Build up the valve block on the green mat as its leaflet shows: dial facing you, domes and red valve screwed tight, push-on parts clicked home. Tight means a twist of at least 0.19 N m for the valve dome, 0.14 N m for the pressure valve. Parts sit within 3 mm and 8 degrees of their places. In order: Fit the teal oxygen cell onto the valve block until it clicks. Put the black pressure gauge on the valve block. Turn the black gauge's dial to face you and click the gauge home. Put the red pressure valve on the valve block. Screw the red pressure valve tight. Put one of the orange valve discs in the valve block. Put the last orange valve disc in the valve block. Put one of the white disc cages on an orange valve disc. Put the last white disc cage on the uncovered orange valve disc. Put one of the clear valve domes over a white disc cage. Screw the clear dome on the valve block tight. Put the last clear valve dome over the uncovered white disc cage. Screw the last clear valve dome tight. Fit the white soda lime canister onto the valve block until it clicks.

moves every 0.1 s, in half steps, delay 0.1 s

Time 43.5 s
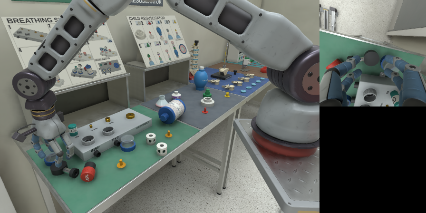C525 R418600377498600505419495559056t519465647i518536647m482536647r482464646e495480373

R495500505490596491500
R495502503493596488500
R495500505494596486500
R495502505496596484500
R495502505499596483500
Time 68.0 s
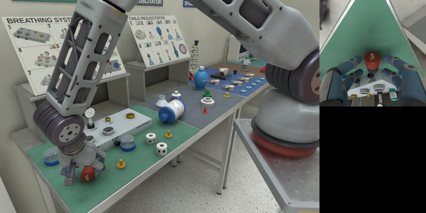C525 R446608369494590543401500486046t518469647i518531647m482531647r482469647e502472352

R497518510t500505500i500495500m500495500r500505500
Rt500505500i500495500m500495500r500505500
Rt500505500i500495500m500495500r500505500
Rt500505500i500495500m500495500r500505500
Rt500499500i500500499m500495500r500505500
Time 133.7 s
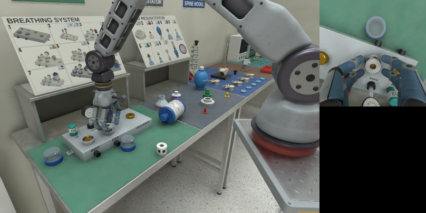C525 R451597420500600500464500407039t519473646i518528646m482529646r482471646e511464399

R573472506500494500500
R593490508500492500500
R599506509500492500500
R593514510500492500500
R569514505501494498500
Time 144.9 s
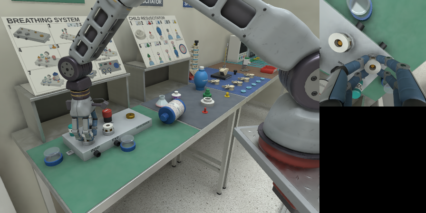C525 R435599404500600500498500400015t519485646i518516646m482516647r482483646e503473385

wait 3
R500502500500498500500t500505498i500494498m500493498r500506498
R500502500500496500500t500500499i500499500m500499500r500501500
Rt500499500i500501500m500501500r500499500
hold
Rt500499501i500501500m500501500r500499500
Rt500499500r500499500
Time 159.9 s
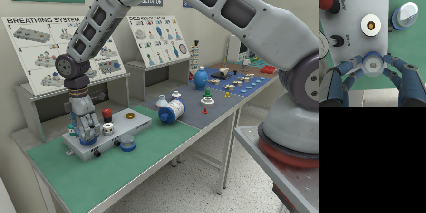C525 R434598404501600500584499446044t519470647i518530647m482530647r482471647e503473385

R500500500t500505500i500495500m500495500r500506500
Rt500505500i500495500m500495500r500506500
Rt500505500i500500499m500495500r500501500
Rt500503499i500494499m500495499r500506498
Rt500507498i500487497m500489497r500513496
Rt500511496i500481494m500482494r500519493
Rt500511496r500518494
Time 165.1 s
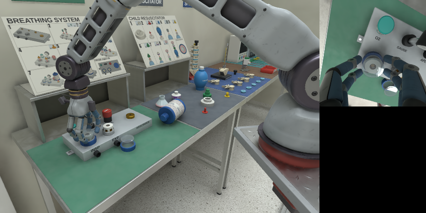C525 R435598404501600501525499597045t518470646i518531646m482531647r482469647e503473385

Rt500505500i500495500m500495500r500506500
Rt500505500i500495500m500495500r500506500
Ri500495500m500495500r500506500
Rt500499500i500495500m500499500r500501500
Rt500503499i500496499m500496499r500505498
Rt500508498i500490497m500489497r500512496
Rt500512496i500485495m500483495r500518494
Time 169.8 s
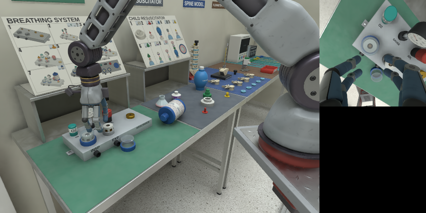C525 R447588406501600501481499598053t519466646i518535647m482535647r482465647e513460385

R532500505498400499500
R532500505500400500500
R534500505500400500500
R534500505500400500500
R534502505500400500500
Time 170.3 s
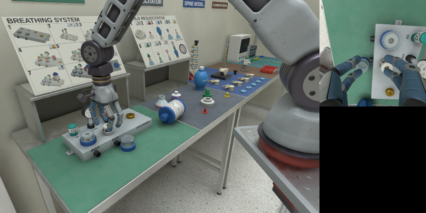C525 R454588407500600500415500553053t519466646i518535647m482535647r482465647e516457386

R532506505501400498500
R532512505501400498500
R534520505500402500500
R534526505500402500500
R532530505500404500500
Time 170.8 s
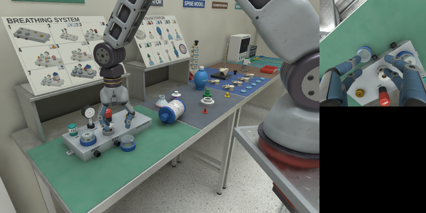C525 R463591409500600500406500467053t519466646i518535647m482535647r482465647e520454387

R526532503500418500500
R520532504500436500500
R512526503501458498500
R508518502501478498500
R502510501
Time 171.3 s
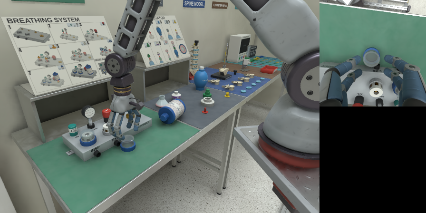C525 R469598410500600500446500416053t519466646i518535647m482535647r482465647e518456390

hold
hold
hold
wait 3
R502508499
R502516499t500501500i500498500m500498500r500502500
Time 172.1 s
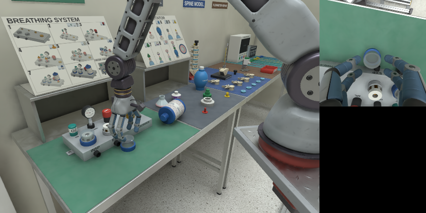C525 R470600410500600500448500414053t519466646i518535647m482535647r482465647e518457390

R504530499t500504500i500495500m500495500r500505500
R502536501
R502534501t500504500i500495500m500495500r500505500
R500522500499500502500t500504500i500495500m500495500r500505500
Rt500504500i500495500m500495500r500505500
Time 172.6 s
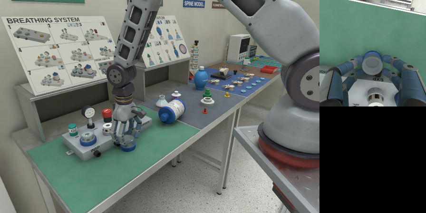C525 R470607410500600500448500414045t519470646i518530647m482530647r482470647e514461392

Rt500504500i500495500m500495500r500505500
R500500500t500504500i500495500m500499500r500501500
Rt500504501i500499500
Rt500501500i500497499m500496499r500505499
Rt500505498i500490497m500489497r500511497
Rt500507497i500486496m500485496r500514496
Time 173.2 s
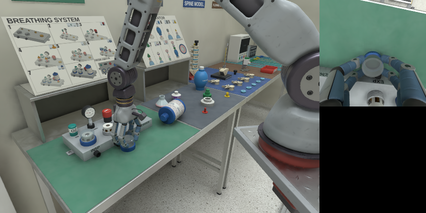C525 R470608410500600500448500414035t519475647i518526647m482527647r482473647e514462392

Ri500488497m500487497
hold
hold
R500488500500498500500
R498474501500496500500
R490454506500488500500
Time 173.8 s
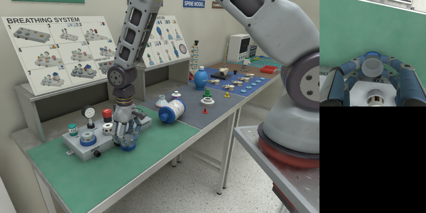C525 R470606410500600500449500414032t519476646i518524646m482525646r482474647e514462392

R483438510501478498500
R473424513501468498500
R464422517500458500500
R456434523500448500500
R449450525501438498500
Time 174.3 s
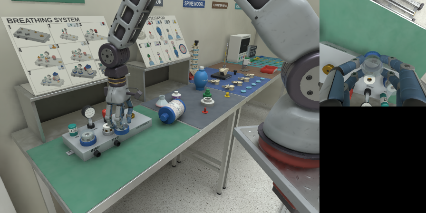C525 R464589413500600500474500403032t519476646i518524646m482525646r482474647e520454389

R444476528501432498500
R444498528501434498500t499508498i500487496m500486496r500516495
R454520524500446500500t499509497i500485495m500484495r500518495
R468530516500464500500t500510497i500484495m500483495
R485528508502482501500
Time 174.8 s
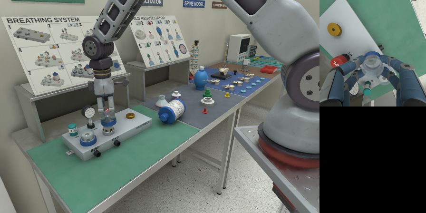C525 R451587419501600500528500404032t518476646i518524646m482525646r482475646e516460392

R495522503
R500512500499498502500r500518494
hold
R500500500500500500500
hold
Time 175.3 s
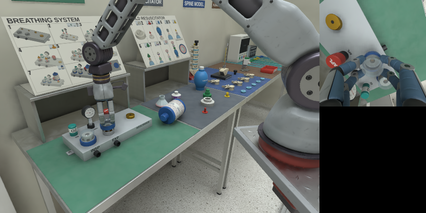C525 R449591420501600500533500405031t519476646i518524646m482524646r482474646e513463393

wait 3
R502502501
R502506501
R500510500
R500512500
R500512500
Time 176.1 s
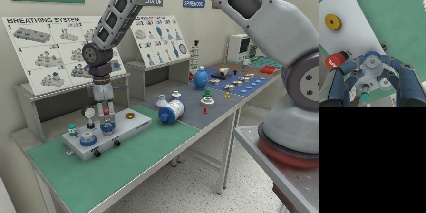C525 R450592420501600500533500405031t519476646i518524646m482524646r482474646e512464393

R500512500
R500512500
R500512500
R500512500
R500512500
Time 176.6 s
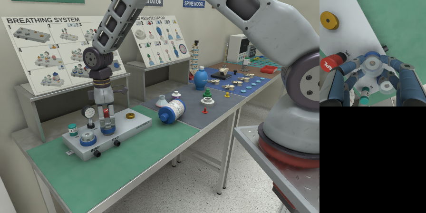C525 R450595420501600501533500405031t519476646i518524646m482524646r482474646e511466394

R500508500
hold
R500500500
hold
hold
R501500498
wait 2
R501502498501544498500
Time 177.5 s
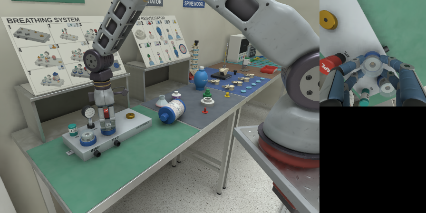C525 R450597420501600500533500405031t519476646i518523646m482524646r482474646e511466394

R501502498501590498500
R500502500500610500500
R500502500502612501500
R501502498502612501500
R501502498502612501500
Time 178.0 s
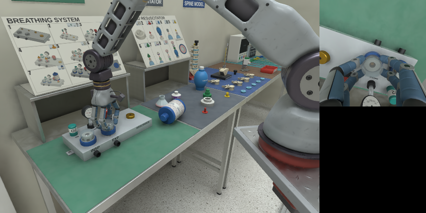C525 R449597420501600501454501411031t519476646i518523646m482524646r482474646e511467394

R500502500500612500500
R502502501500612500500
R502502499500612500500
R502502499502612501500
R502502499502612501500
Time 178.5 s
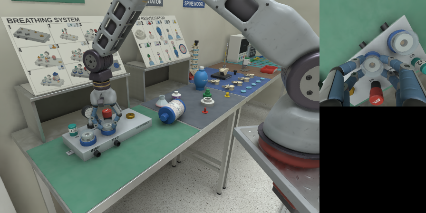C525 R449597420501600500400501492031t519476646i518523646m482524646r482474646e511467394

R502502499500610500500
R502502499500610500500
R502502499500612500500
R502502499500612500500
R502502499500612500500
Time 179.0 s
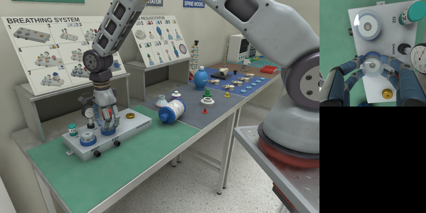C525 R449597421501600500448500585031t519477646i518524646m482525646r482475646e510467394

R502502499500612500500
R502502499500612500500
R503502497500612500500
R503502497502612501500
R503502497502612501500t499509497i501484495m501483494r501517495
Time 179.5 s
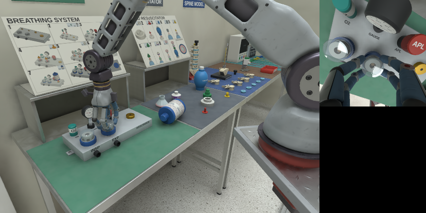C525 R449597421501600500535499594032t519477646i518524646m482525646r482475646e510467394

R503502497500612500500
R501502496500612500500
R501502496500610500500t499507498i501488497m501488497r501513497
R501502496500610500500t500503499i500496499m500496499r500504499
R501502496500604500500t501500500i500501500m500500501r500499500
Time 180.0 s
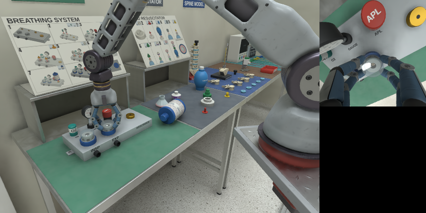C525 R449597421501600500598499521032t519476646i518524646m482525646r482475646e510467394

R501502496500568500500t500499500m500501500
Ri500501500
R501502498500496500500t499500500m500501500r500499500
R500500500500478500500t500498500i500503500m500503500r500497500
R500500500501442498500t500494500i500507500m500507500r500493500
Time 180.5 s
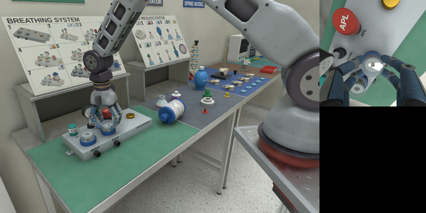C525 R450597420501600500599499484037t519474646i518527646m482526647r482473646e510467394

R501500498501406498500t499492500i500507500
R501500498498388499500i500504500r500496500
R500500500498384499500t500498500
R499500502498384499500t500501500
R500500500498386499500
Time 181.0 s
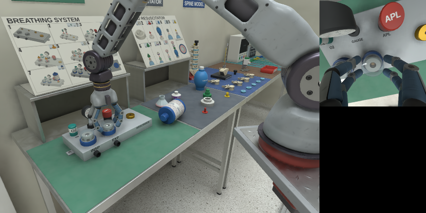C525 R450598420502600500568499573050t519466646i518533646m482533647r482467646e510467394

R500500500498386499500
R500500500500384500500
R500500500500384500500
R500500500498386499500
R500500500498386499500
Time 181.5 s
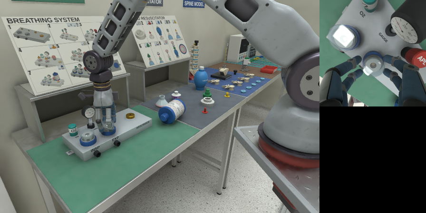C525 R450597420501600501482500598050t518467646i518533646m482533647r482467646e510467394

R500500500498384499500
R500500500500384500500
R499500502500386500500
R500500500499386498500
R500500500499384498500
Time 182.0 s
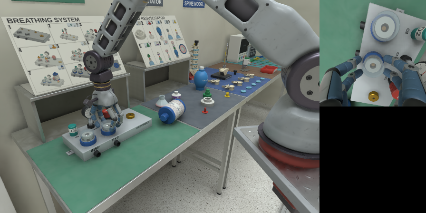C525 R450597420501600501406501534050t518467646i518533646m482533647r482467646e510467394

R500500500498384499500
R500498500498384499500
R500500500500386500500
R500500500500386500500
R500500500498384499500
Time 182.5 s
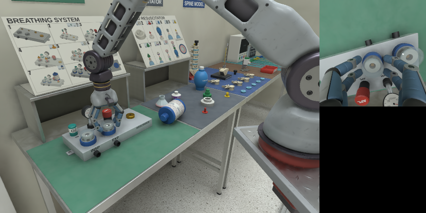C525 R450597420501600501423501436050t518467646i518533646m482533647r482467646e510467394

R500500500499384498500
R500500500501386498500
R500500500500386500500
R500500500498384499500
R500500500498384499500t500501500i500498500m500498500r500501500
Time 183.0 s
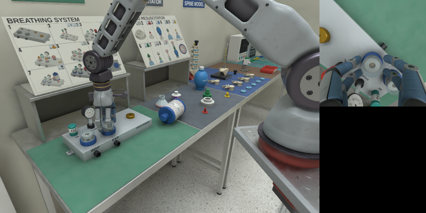C525 R450597420501600501516500401050t518467646i518533646m482533647r482467646e510467394

R500500500498384499500t500504500i500495500m500495500r500504500
R500500500500392500500
R500500500500432500500t500504500i500495500m500495500r500504500
R500500500500474500500t500504500i500495500m500495500r500504500
Rt500504500i500495500m500495500r500504500
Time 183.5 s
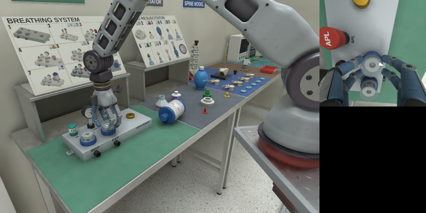C525 R450597420501600500584499445040t518471646i518528646m482528647r482471646e510467394

Rt500499500i500495500m500495500r500504500
Ri500499500m500495500r500499500
Rt500503500i500496499m500496499r500504500
Rt500509499i500490497m500490497r500511498
Rt500510498i500488496m500488496r500513497
R500500500500506500500t500508498
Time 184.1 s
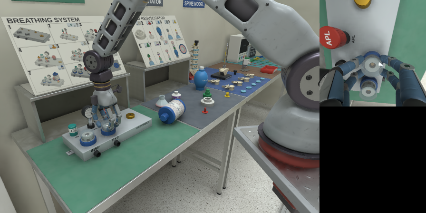C525 R450597420501600500584499445034t519474647i518524646m482523647r482474647e510467394

R500500500500544500500
R500500500500584500500
R500500500500604500500
R500500500502608501500
R500500500502610501500
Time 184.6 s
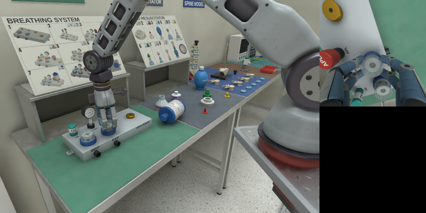C525 R450598420501600500539500408034t519474647i518524646m482523646r482474646e510467394

R500500500500610500500
R502500501500608500500t500509497i500486496m500486495r500513496
R502500501500608500500t500510497i500485496m500484495r500515496
R502500499502608501500t500511497i500484495m500483494r500516495
R502500499502610501500
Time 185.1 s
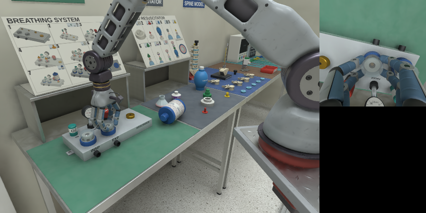C525 R449598420501600500445501416033t519474646i518523646m482523646r482474646e510467394

R502500499500610500500
R502500499500610500500m500484495
R502500499500608500500
R502500499502608501500
R503500497502608501500
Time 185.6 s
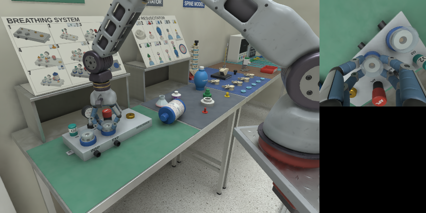C525 R449598421501600501400501509033t519475646i518523646m482523646r482475646e510467394

R503500497500610500500
R503500497500610500500
R503500497500608500500
R503500497502608501500
R501500496502610501500
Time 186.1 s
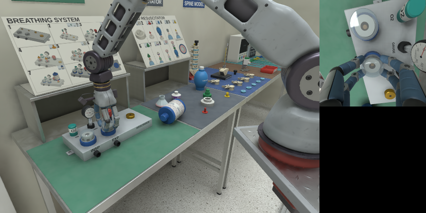C525 R449598421501600500444500583033t519475646i518524646m482523647r482475646e510467394

R501500496500610500500
R501500496500608500500
R501500496500608500500
R501500496502608501500i500484495m500482494
R501500498502610501500
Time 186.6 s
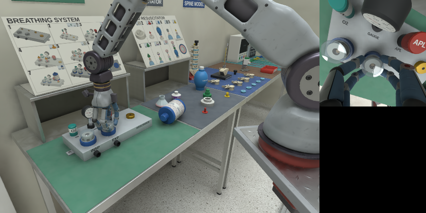C525 R450598421501600500538499593033t519475646i518524646m482523647r482475646e510467394

R501500498500610500500
R501500498500608500500
R501500498502608501500t500507498i500488497m500487496r500511497
R501500498502608501500t500502499i500496499m500495499r500504499
R501500498500602500500t500499500i500501500m500501500r500499500
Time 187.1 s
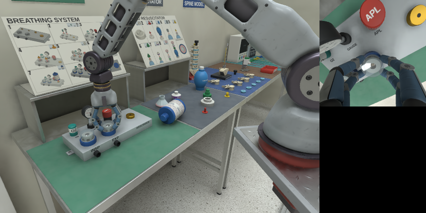C525 R450598420501600501598499520033t519475646i518524646m482523647r482475646e510467394

R501500498500566500500
Ri500501500m500501500
R501500498500496500500t500499500i500501500m500501500r500499500
R500502500500480500500t500498500i500503500m500503500r500498500
R500500500500446500500t500494500i500508500m500508500r500493500
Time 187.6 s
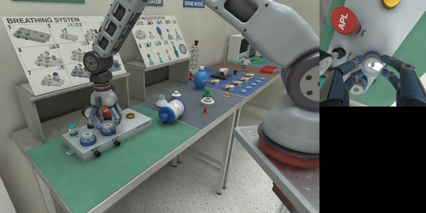C525 R450598420501600500599499485038t519472647i518526646m482525647r482473646e510467394

R500500500498414499500t499493500i500507500
R498500499498396499500t499496500i500504500r500496500
R500500500500394500500t500499500
R500500500500394500500t500501500
R500500500498394499500
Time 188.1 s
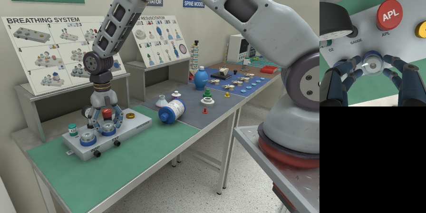C525 R450598420501600501579499561050t519466647i518533647m482533647r482467646e510467394

R500500500499394498500
R500498500500392500500t500502500i500498500m500498500r500501500
R500500500500392500500t500505500i500495500m500494500r500505500
R500500500498400499500
R500500500498436499500t500505500i500495500m500494500r500505500
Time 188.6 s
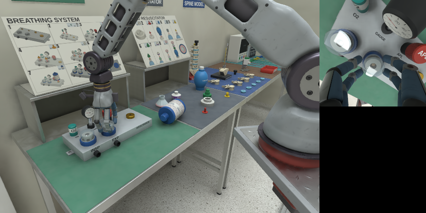C525 R450598420501600501487500599043t518471647i518529647m482529647r482470646e510467394

Rt500505500i500495500m500494500r500505500
Rt500505500i500499500m500499500r500505500
Rt500505500i500501500r500505500
Rt500499500m500501499r500505500
Rt500499500r500505500
Rt500504499i500494499m500493498r500503499
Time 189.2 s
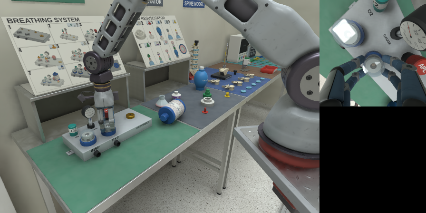C525 R450598420501600500477500597039t518474647i518530647m482528647r482477647e510467394

Rt500509498i500488497m500487497r500509497
R499500502500504500500t500510498i500487497m500486497r500510497
R500500500500532500500i500488497r500512497
R500500500502564501500t500509497m500487497r500512496
R500500500502580501500
R500500500502582501500i500488497m500487496
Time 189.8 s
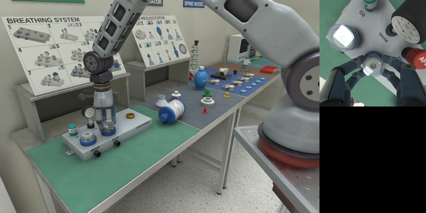C525 R450598420501600500499500600034t519477647i518527646m482525646r482478646e510467394

R500500500500582500500m500486496r500512496
R500500500500578500500t500510497i500487497m500485496r500513496
R500500500500564500500i500485496m500484495r500514495
R502500501502548501500t500512496i500484495m500483494r500516494
R502500501502540501500
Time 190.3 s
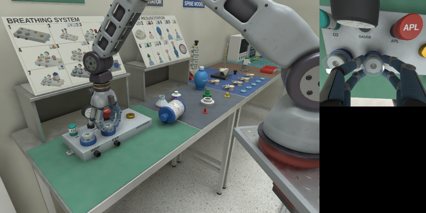C525 R449598420501600500563499578034t519477646i518527646m482525646r482478646e510468394

R502500501500538500500m500484495
R502500501500538500500t499512496r500516495
R502500501501538498500
R502500501501536498500
R502500501500536500500
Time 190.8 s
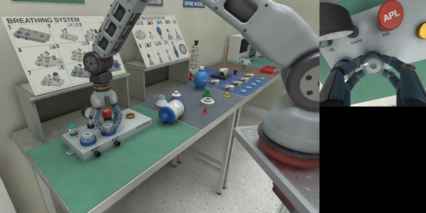C525 R449598420501600500586499551034t519476647i518526646m482525646r482478646e510468394

R502500501500528500500
R502500499500520500500
R502500499501514498500
R500500500500498500500
hold
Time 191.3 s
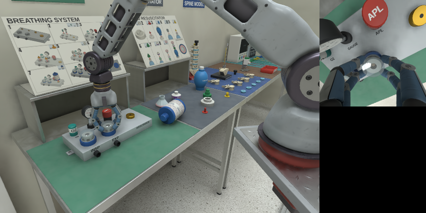C525 R449598420501600500595499531034t518476647i518526646m482525646r482478646e510468394

hold
hold
hold
R502500501500498500500t500510497i500489497m500488496r500512496
R502500499500496500500t500503499i500496499m500496499r500504499
Rt500499500i500501500m500501500r500499500
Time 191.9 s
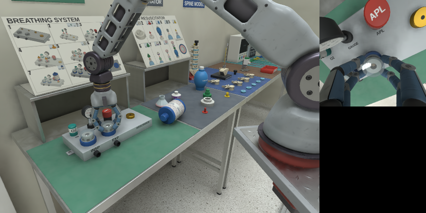C525 R449598420501600500594499535034t519476646i518526646m482525646r482477646e510468394

R500500500
R500500500i500501500m500501500
Rt500499500m500501500r500500499
Rt500497500i500503500m500503500r500498500
Rt500492500i500507500m500508500r500492500
Rt499491499i500508500m500508500r500490500
R500488500t500495500i500505500m500505500r500493500
